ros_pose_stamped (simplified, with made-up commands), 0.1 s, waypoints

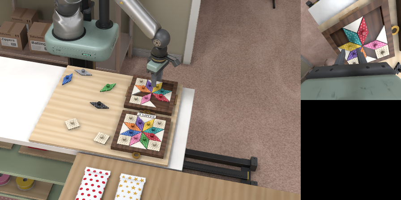R 318 481 68, 0 0 -100, 93 -37 0, 36. Camera 1719 621 1265, -73 -8 -68, -17 98 7
pose: {position: {x: 0.3184, y: 0.4807, z: 0.0677}, orientation: {x: 0.828, y: 0.561, z: 0.003, w: 0.000}}
gripper: {position: 0.0356}

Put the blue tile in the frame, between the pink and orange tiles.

pose: {position: {x: 0.3198, y: 0.4654, z: 0.0761}, orientation: {x: 0.835, y: 0.551, z: 0.003, w: -0.002}}
